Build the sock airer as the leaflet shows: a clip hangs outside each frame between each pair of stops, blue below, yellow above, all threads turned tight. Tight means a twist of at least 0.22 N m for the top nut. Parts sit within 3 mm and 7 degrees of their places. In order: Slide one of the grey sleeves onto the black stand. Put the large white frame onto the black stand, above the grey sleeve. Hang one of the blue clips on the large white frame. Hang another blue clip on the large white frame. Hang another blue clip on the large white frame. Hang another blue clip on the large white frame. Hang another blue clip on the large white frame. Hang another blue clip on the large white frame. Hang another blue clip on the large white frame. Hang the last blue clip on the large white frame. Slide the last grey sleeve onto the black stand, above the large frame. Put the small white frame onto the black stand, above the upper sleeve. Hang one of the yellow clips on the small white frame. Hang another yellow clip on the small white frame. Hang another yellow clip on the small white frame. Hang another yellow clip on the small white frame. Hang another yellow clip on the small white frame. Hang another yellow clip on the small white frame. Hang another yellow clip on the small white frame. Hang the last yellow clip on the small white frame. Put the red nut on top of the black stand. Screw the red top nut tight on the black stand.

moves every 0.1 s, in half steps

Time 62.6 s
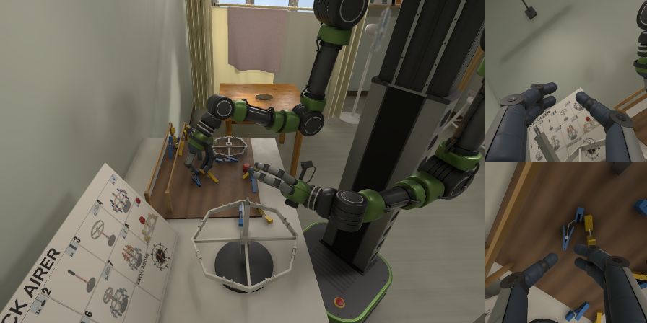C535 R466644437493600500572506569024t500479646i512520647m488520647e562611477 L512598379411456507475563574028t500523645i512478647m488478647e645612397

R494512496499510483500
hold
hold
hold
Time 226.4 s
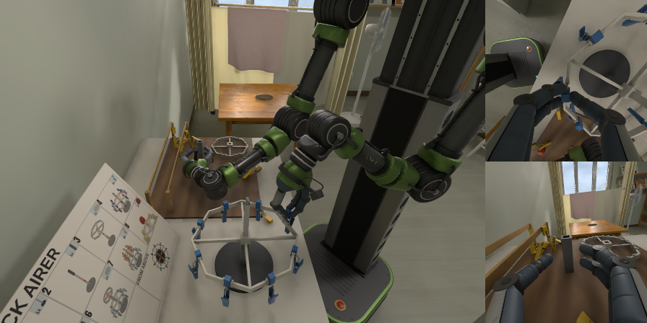C535 R461644466494509599600500506040t500471645i512528647m488528647e547606459 L534624372500600500411500454004t500512644i512492646m488489646e625610391

R501498532 L501500532 B509511500
R502498534 L502498534 B509511500
R500498535 L500498533t500494498m500508496 B508512500
R501498530 L501498530 B508511500
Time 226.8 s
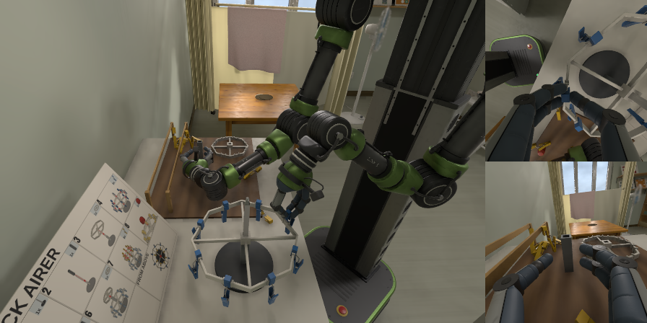C535 R461644466494509599600500506040t500471645i512528647m488528647e549607456 L534624371500600500411500454004t500512644i512492646m488489646e626610387

R502496528 L502498528 B507509500
R501498522 L501498522t500495498i500502499m500507497 B505506500
R500498515 L500500515t500496499i500501500m500506498 B503504500
hold
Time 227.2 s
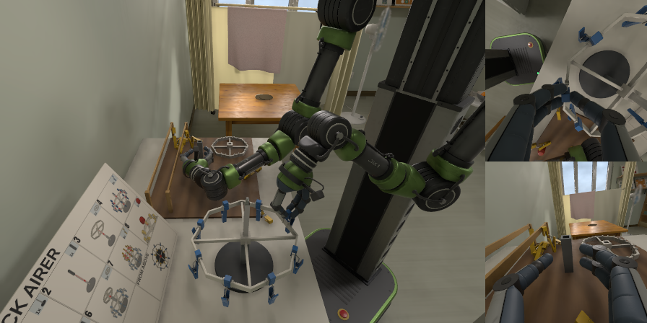C535 R462644466494509599600500506040t500471645i512528647m488528647e551608454 L534624372500600500411500454005t500513645i512492646m488490646e626610384

hold
Li500502499m500506498
L503498501
hold
